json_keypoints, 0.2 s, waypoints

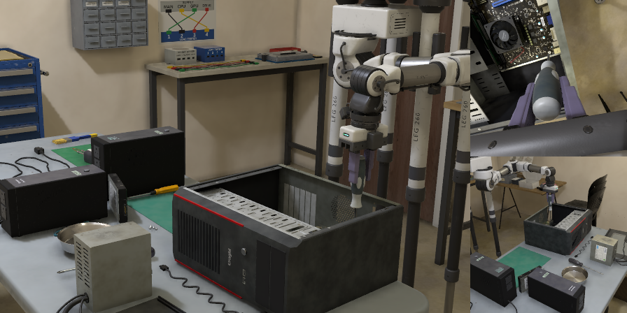R 595 312 239, 1 -2 -100, -99 11 -2, 31. Base. Camera 1837 1256 731, -64 -71 -28, -75 67 1
{"arm": {"points": [593.0, 313.9, 359.4, 620.0, 308.8, 239.9, 569.4, 314.4, 239.0]}, "base": [0.0, 0.0, 0.000]}

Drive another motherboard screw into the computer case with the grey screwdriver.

{"arm": {"points": [591.0, 312.4, 359.4, 611.6, 319.9, 239.6, 574.1, 301.9, 239.3]}, "base": [0.0, -0.1, 0.000]}
